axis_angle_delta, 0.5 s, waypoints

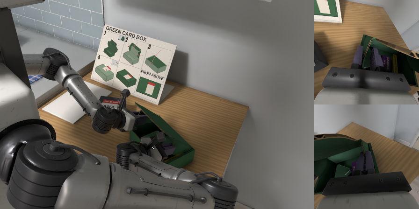R 485 -162 120, 93 -25 -26, -28 -95 -11, 2. L 520 30 120, 91 -10 -39, -6 -99 11, 22. Base. Camera -54 -564 838, 59 52 -62, 70 -71 7

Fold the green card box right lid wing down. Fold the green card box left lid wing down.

right position: 0.0 0.0 0.0; rotation: 0.11 -0.94 -0.31 0.1; gripper: 0.0
left position: -2.4 0.1 1.2; gripper: 4.0
base: 0.0 0.0 0.0
